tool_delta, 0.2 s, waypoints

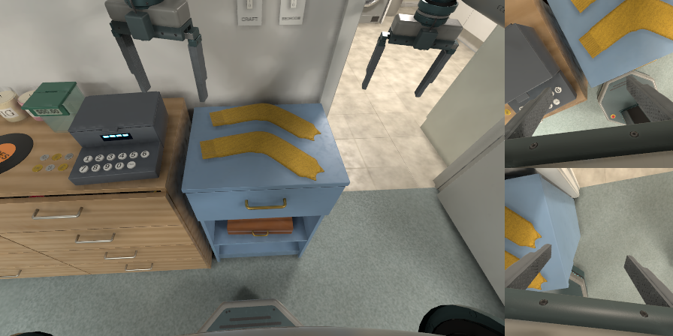R 380 370 558, 0 100 0, 97 0 -25, 128. L -175 300 442, 0 100 0, 97 0 -24, 128. Base. Head -3 53. Camera 1380, 0 80 60, 100 0 0

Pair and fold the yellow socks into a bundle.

R496483507500500504489 L518500513500500495489 B500500500 E501500
